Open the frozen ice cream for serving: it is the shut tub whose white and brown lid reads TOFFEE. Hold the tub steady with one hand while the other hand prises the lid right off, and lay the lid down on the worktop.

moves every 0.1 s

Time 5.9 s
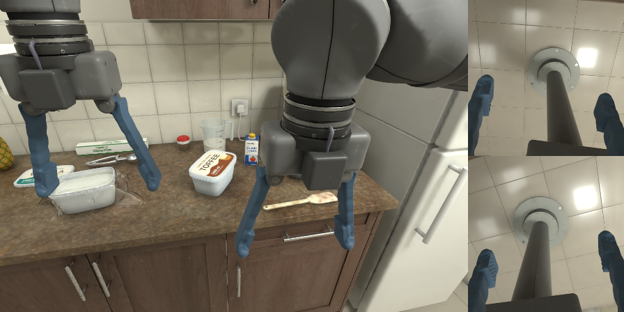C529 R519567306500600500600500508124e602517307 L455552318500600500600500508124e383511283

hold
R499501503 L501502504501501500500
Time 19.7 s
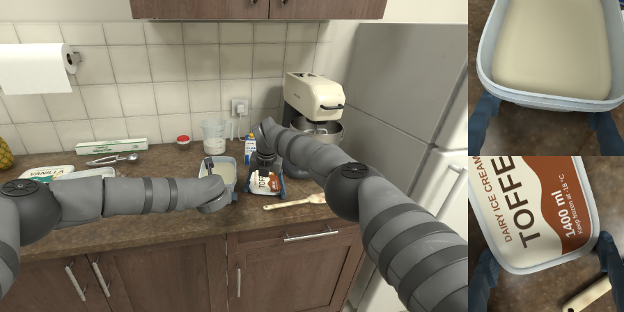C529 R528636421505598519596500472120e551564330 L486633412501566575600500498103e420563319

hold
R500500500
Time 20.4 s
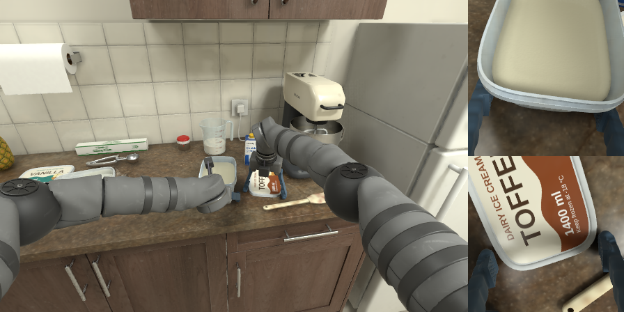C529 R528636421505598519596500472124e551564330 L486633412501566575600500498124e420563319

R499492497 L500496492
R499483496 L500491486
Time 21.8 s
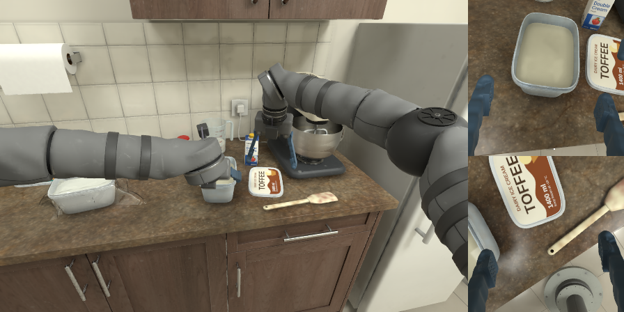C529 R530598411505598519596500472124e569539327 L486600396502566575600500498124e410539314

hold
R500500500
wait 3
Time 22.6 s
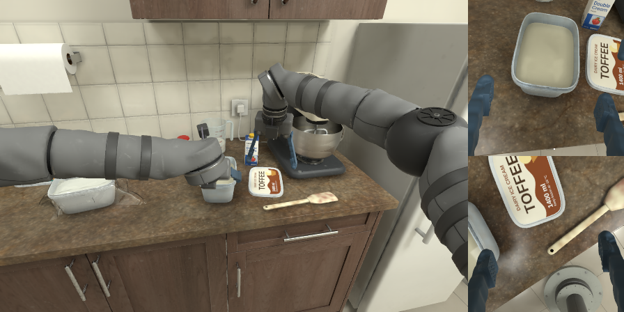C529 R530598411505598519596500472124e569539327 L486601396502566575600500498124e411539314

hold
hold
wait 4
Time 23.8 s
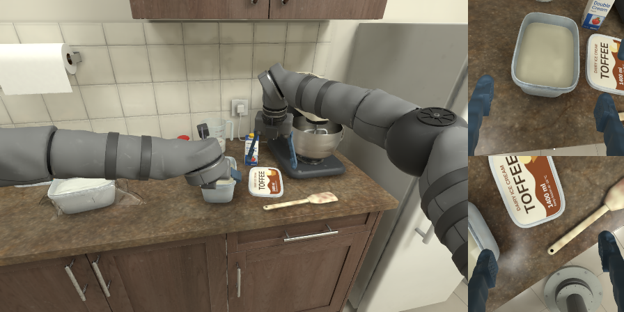C529 R530598411505598519596500472124e569539327 L486601396502566575600500498124e411539314

hold
hold
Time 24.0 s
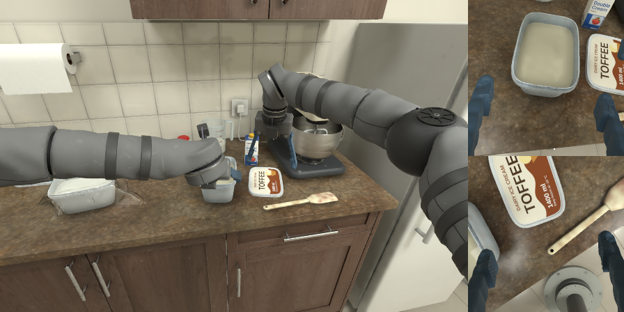C529 R530598411505598519596500472124e569539327 L486601396502566575600500498124e411539314

done
